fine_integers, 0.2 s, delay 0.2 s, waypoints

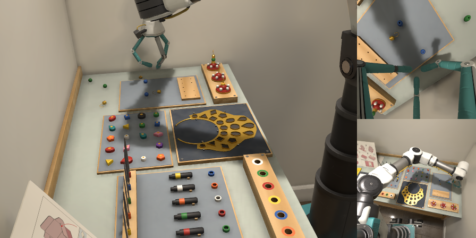R -528 -464 40, 1 1 -100, -98 -18 -1, 24, tips 0 -19 167, 16 9 168, -16 9 167. Base. Camera 787 -716 658, -83 21 -53, 27 96 -4
-52814,-46436,4039,-24051,20007,-2,2436,0,-1857,16727,1628,913,16764,-1592,944,16697,0,0,0

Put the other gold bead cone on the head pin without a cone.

-57984,-51651,839,-23593,20739,43,2453,0,-1854,16699,1647,929,16777,-1657,965,16717,12,-13,9
